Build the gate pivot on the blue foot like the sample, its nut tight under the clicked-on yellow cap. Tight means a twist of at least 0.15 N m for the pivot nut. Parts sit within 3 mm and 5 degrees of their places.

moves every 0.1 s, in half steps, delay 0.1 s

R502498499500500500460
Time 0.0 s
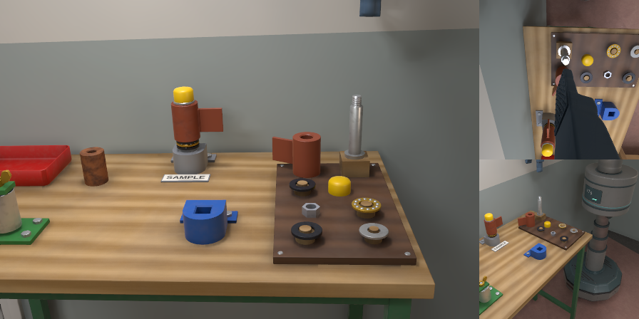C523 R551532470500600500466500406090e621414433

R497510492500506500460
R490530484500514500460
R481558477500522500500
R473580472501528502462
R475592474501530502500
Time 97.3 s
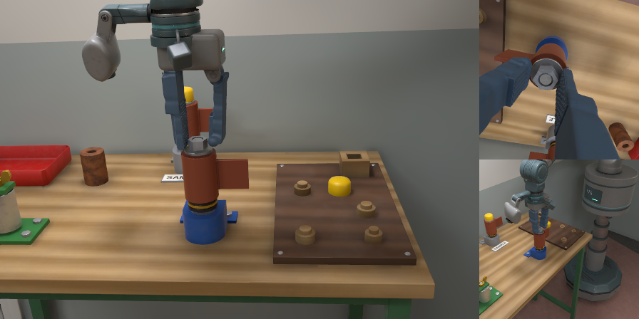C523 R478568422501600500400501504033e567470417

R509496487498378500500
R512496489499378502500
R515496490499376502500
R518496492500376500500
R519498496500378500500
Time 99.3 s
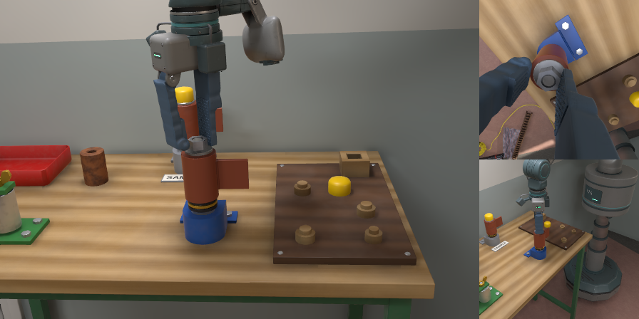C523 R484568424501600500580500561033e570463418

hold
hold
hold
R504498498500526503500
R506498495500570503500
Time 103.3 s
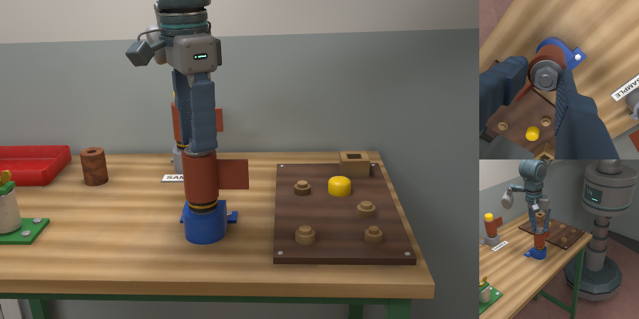C523 R480568425500600499461501592036e569468419

hold
hold
R506480502
R511464505
R536460517
R565476532500500500513
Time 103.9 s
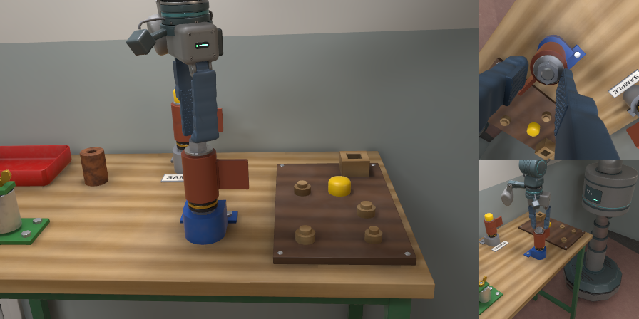C523 R481564425500600500461500592036e570465419

R588496544500498500500
R599516548
R602530550
R600536550
R599540549501498498500
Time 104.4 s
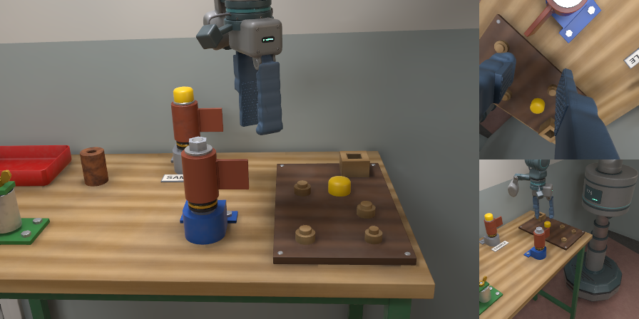C523 R504567437500600500460500592049e580448424

R597546548
R594552545500498500500
R590556544
R581560539
R570562534501498498500
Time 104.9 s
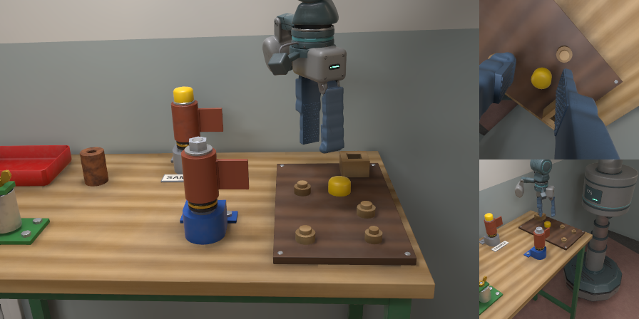C523 R527580449499600499459500591049e586442432

R547554521
R524540511
R508522502
hold
R503498499
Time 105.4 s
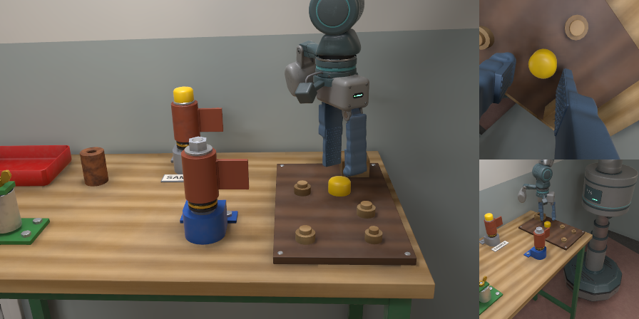C523 R535591453500600500458501591049e584446437

hold
hold
hold
R501498498
R499498497
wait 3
R500516496
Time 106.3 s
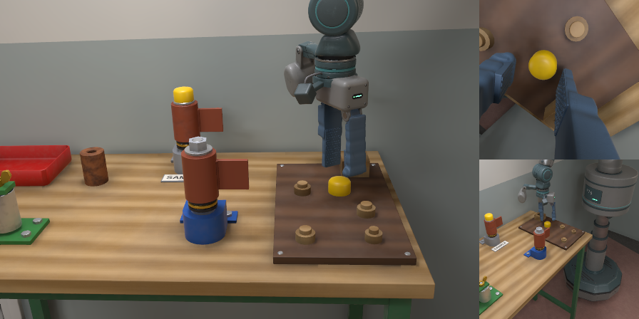C523 R535591453500600500458500591049e584446437

R499534493
R498542495
R501536498
R503520499
R503506497501500503460
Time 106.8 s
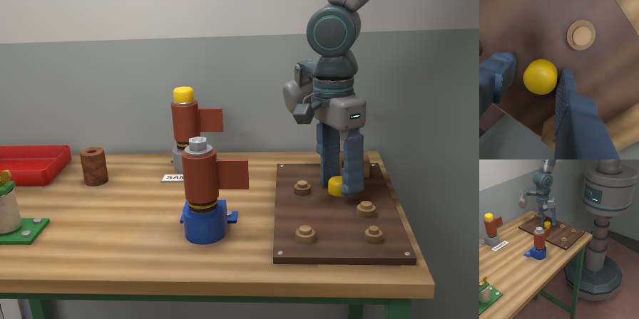C523 R534600452501600500458501591049e580452438

R502496496501500503460
R504496495500500500460
R503498497500500500490
R503498499500500500490
R502498501500500500490
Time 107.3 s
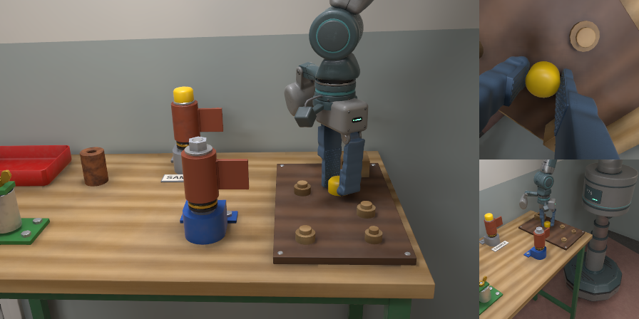C523 R534600451500600500458500591035e580452437

hold
hold
hold
R499480497
R492462494
R470440484
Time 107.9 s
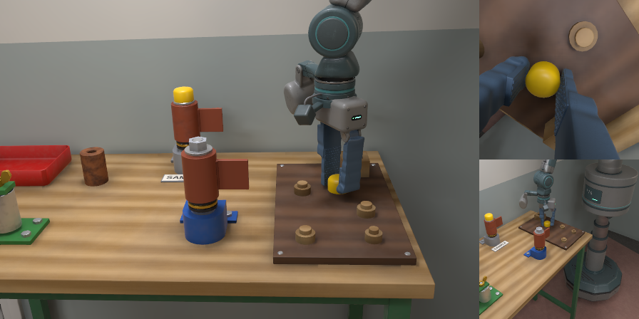C523 R534598451500600500458500591035e580452437

R450430475
R432426467
R424428463
R420432463
R418436462
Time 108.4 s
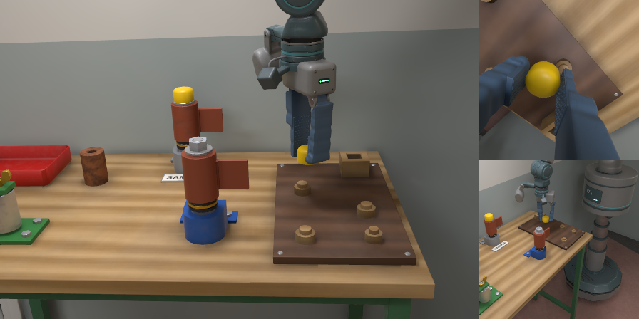C523 R519581444500600500458500591035e582446430

R417440460
R415442459
R413444460
R411448459
R413454460
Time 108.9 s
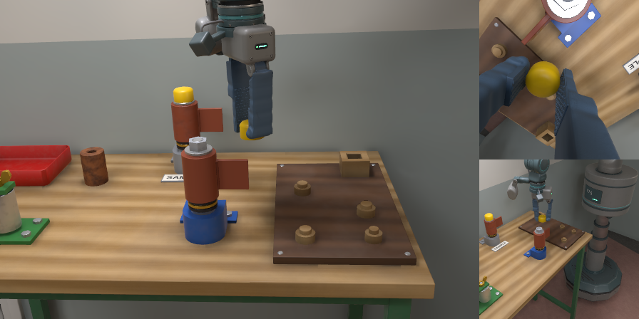C523 R497566433501600500458500591035e578450423

R419464461
R438484472
R458502481
R482512492
R496510498
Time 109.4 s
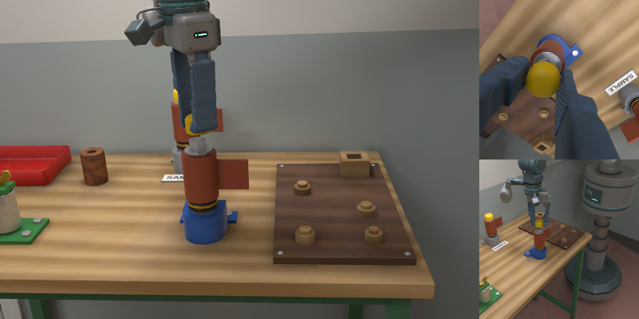C523 R479562426501600500458500591035e570464419

R504506502
hold
R504498502
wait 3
R505496503
hold
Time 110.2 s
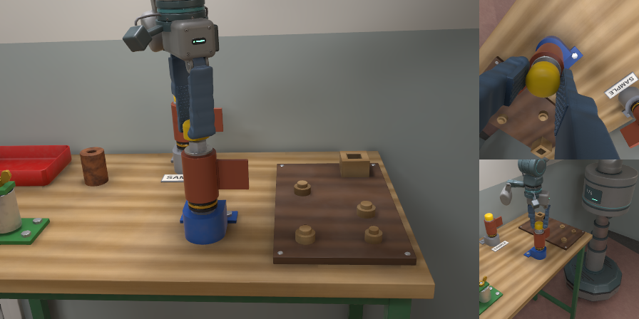C523 R479563425500600500458500591035e569466419

hold
hold
R504502502
R504506502
R504510502
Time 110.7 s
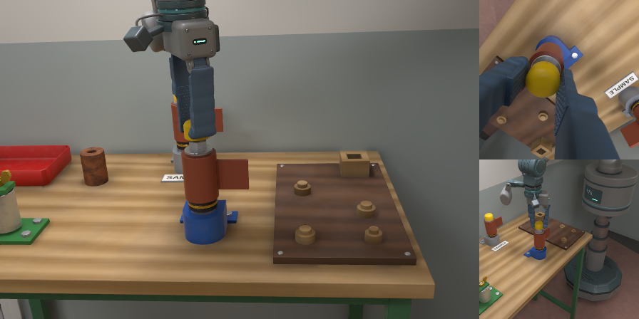C523 R480564426500600500458500591035e569466419

R504510502
R504510502
R504510502
R504508502
R504506502
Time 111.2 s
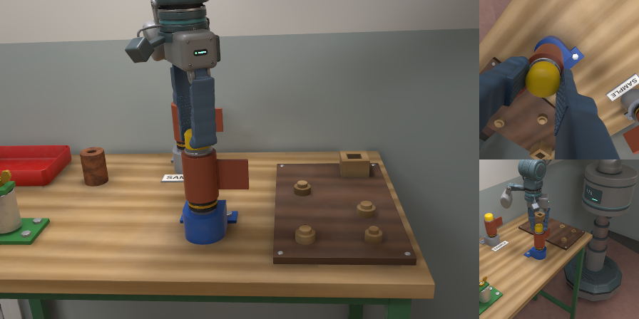C523 R479567426500600500458500591035e569468419

R504506502
R504512502
R504516502
R504520502
R504524502
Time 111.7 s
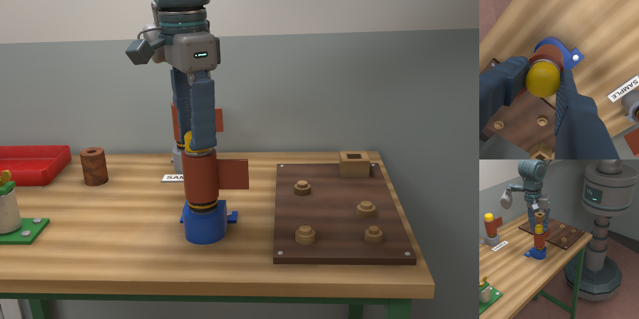C523 R479568426500600499458500591035e568469419

R505524503
hold
R505526503
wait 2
R505518503
R505510503
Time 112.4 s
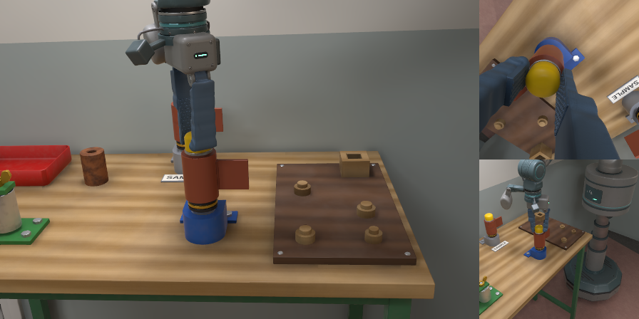C523 R479568426500600499458501591035e568470419

R505504503
R505500503
R505498503
R505496503
hold
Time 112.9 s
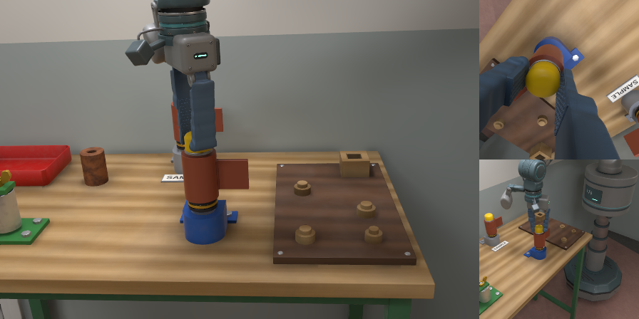C523 R479568426500600500458500591035e568468419

R505494503
hold
hold
R505494502500500500521
hold
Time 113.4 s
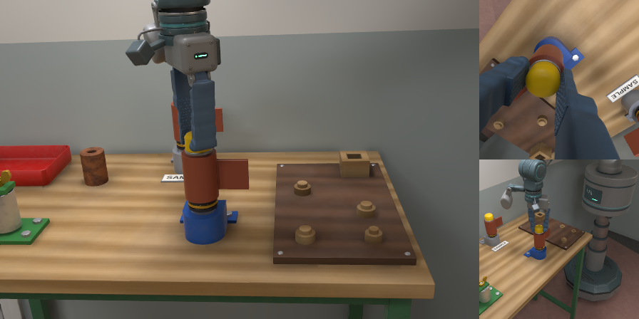C523 R479568426500600500458500591035e569468419

hold
hold
hold
hold
R502496501
R500492504
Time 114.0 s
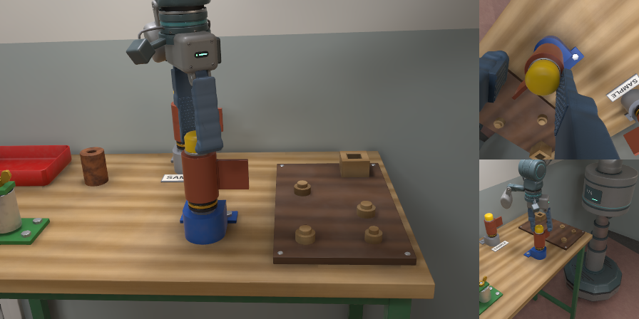C523 R480568426500600500458500591056e569468419

R502482505
R502466505
R504444502
R504422502
R504410500
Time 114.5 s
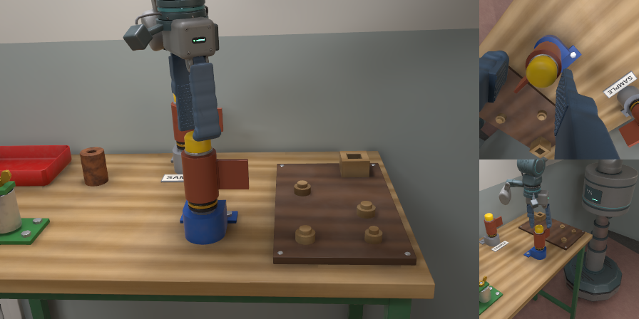C523 R479562427500600500458500591056e570465419

R504408502
R504422502
R504438502
R504460502
hold
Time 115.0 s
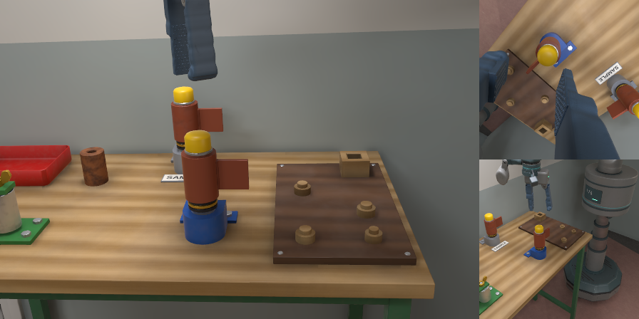C523 R479542427499600500458500591056e573458419

hold
hold
hold
R504496500
hold
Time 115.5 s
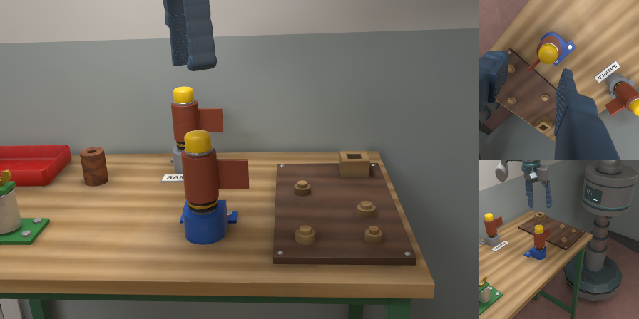C523 R479540427500600500458500591056e573457419

hold
R504498502
hold
hold
hold
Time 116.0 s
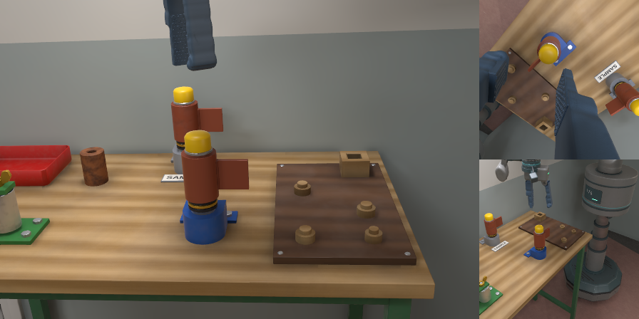C523 R479540426500600500458500591056e573457419

done
